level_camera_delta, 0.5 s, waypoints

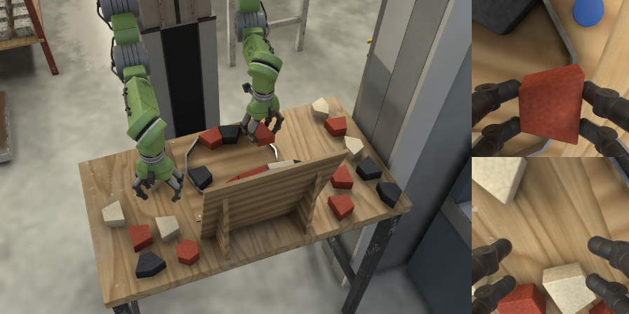R -208 1076 769, 1 100 0, 100 -1 -9, 63, tips 18 -40 147, 18 40 147, -18 40 147, -18 -40 146. L 74 1076 990, 0 100 1, 83 -1 56, 47, tips 18 31 146, 18 -32 146, -18 -31 146, -18 31 146. Base. Camera 1161, 0 77 64, 100 0 0

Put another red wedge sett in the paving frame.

R372500467500450501501t500499500i500500500m500501500r500499500 L498500498499500500486t500479493i500529490m500529490r500471490 B500500500
